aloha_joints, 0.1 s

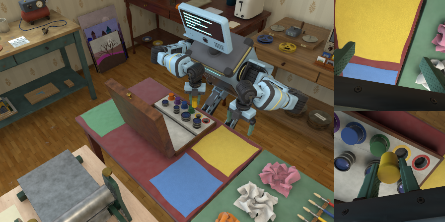R joints 143 -2 -84 88 106 -96 54, 427 94 126, 0 0 -100, -61 79 0, 31. L joints 153 66 -88 95 104 -115 30, 481 419 202, 1 0 -100, 5 100 0, 110. Torso joints 260. Base. Camera 1316 864 1126, -49 -56 -67, -72 69 -4
[2.672, 1.150, -1.535, 1.659, 1.822, -2.008, 0.518, 1.00, 2.489, -0.031, -1.467, 1.535, 1.856, -1.668, 0.940, 0.29, 0.260, 0.000, 0.000, 0.000]

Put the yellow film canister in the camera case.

[2.672, 1.149, -1.534, 1.659, 1.823, -2.008, 0.519, 1.00, 2.457, -0.109, -1.487, 1.461, 1.820, -1.643, 0.926, 0.24, 0.260, 0.000, 0.000, 0.000]
